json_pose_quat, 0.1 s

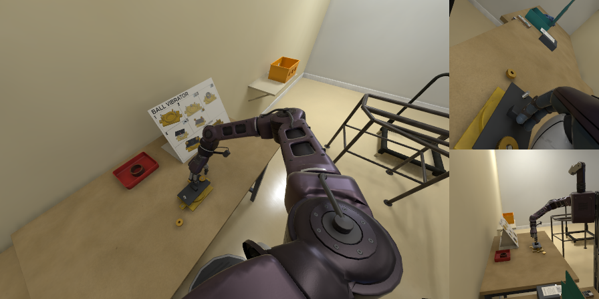R 450 -153 81, 0 0 -100, -21 98 0, 39, tips 12 13 105, 20 65 106, 6 65 106, -8 34 53, -18 33 47. Base. Head -34 49. Camera 116 -47 640, 54 -37 -75, -56 -83 0
{"arm": {"position": [0.450, -0.153, 0.081], "rotation": [0.000, -0.106, 0.994, 0.001], "gripper": 0.039, "thumb": [0.012, 0.013, 0.105], "index": [0.020, 0.065, 0.106], "middle": [0.006, 0.065, 0.106], "ring": [-0.008, 0.034, 0.053], "little": [-0.018, 0.033, 0.047]}, "base": [0.000, 0.000, 0.000], "head": [-0.600, 0.849]}

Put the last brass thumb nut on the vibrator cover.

{"arm": {"position": [0.426, -0.111, 0.089], "rotation": [0.002, -0.101, 0.995, -0.001], "gripper": 0.040, "index": [0.020, 0.066, 0.106], "ring": [-0.008, 0.034, 0.055], "little": [-0.018, 0.033, 0.048]}, "head": [-0.597, 0.848]}
